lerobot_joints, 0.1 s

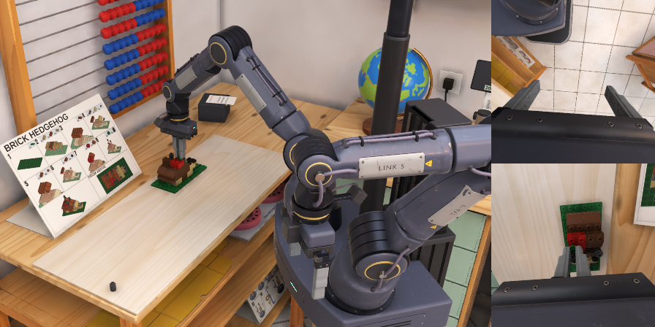R joints 32 34 -33 82 9 51 72, 335 -607 116, 0 0 -100, 72 -70 0, 8. L joints -14 -22 -5 121 -22 85 13, 241 271 337, 0 0 -100, 0 100 0, 110. Torso joints 534. Base. Camera 564 1016 1021, -23 -83 -50, -97 26 1
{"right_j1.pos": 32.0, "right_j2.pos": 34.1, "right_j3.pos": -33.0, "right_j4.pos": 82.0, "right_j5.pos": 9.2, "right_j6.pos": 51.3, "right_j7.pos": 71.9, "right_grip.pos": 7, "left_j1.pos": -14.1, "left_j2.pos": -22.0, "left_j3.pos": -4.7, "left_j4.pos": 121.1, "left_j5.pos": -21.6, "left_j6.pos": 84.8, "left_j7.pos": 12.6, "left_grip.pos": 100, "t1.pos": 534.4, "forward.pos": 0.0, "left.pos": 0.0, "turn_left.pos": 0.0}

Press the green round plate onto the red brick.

{"right_j1.pos": 32.6, "right_j2.pos": 35.0, "right_j3.pos": -32.7, "right_j4.pos": 82.2, "right_j5.pos": 9.6, "right_j6.pos": 50.3, "right_j7.pos": 71.7, "right_grip.pos": 0, "left_j1.pos": -14.1, "left_j2.pos": -21.9, "left_j3.pos": -4.6, "left_j4.pos": 121.1, "left_j5.pos": -21.6, "left_j6.pos": 84.9, "left_j7.pos": 12.6, "left_grip.pos": 100, "t1.pos": 533.9, "forward.pos": 0.0, "left.pos": 0.0, "turn_left.pos": 0.0}
